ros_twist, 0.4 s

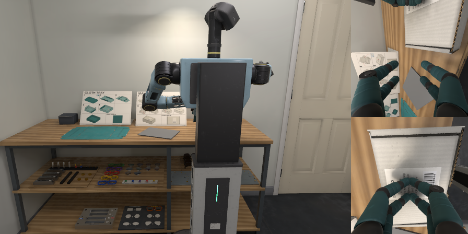R 466 -142 94, -1 0 -100, -100 -3 1, 0, tips 19 -5 130, 19 5 131, -19 6 131, -19 -5 130. L 409 27 155, 75 2 -66, -66 -2 -75, 44, tips 19 30 131, 19 -30 131, -19 -30 131, -19 31 131. Base. Camera -1015 217 514, 97 -3 -25, -3 -100 1

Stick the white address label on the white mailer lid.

right_twist: {linear: {x: 0.057, y: 0.003, z: 0.000}, angular: {x: 0.00, y: 0.00, z: 0.00}}
right_gripper: {position: 0.000}
right_thumb: {thumb_x: 0.000, thumb_y: 0.000, thumb_z: 0.000}
right_index: {index_x: 0.000, index_y: 0.000, index_z: 0.000}
right_middle: {middle_x: 0.000, middle_y: 0.000, middle_z: 0.000}
right_ring: {ring_x: 0.000, ring_y: 0.000, ring_z: 0.000}
left_twist: {linear: {x: 0.028, y: 0.070, z: 0.016}, angular: {x: -0.01, y: -0.04, z: -0.01}}
left_gripper: {position: 0.044}
left_thumb: {thumb_x: 0.000, thumb_y: 0.000, thumb_z: 0.000}
left_index: {index_x: 0.000, index_y: 0.000, index_z: 0.000}
left_middle: {middle_x: 0.000, middle_y: 0.000, middle_z: 0.000}
left_ring: {ring_x: 0.000, ring_y: 0.000, ring_z: 0.000}
cmd_vel: {linear: {x: 0.000, y: 0.000}, angular: {z: 0.000}}
